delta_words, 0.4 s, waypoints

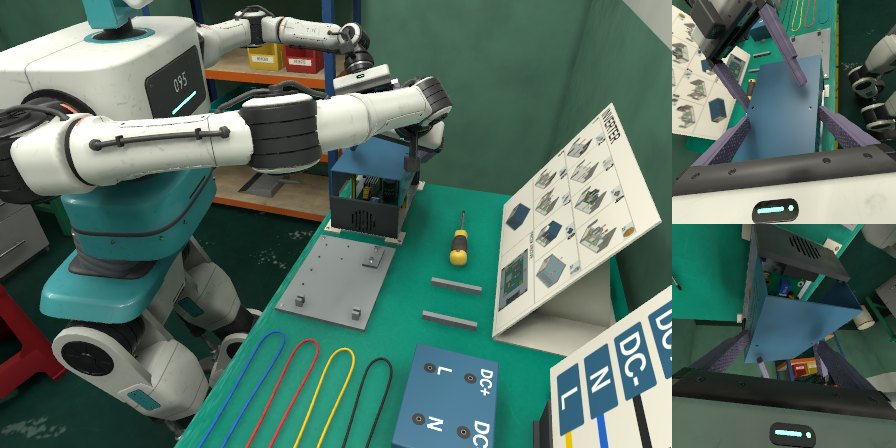R 95 427 881, -17 68 71, -95 -29 5, 128. L 76 430 939, 16 70 -70, -96 27 5, 128. Base. Camera 579, -1 57 82, 100 3 0

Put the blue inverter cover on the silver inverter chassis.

R left 9 down 26 away 4 ccw 2 tipleft 1 L right 7 down 24 near 1 tipnear 1 ccw 1 tipright 2 B500500500
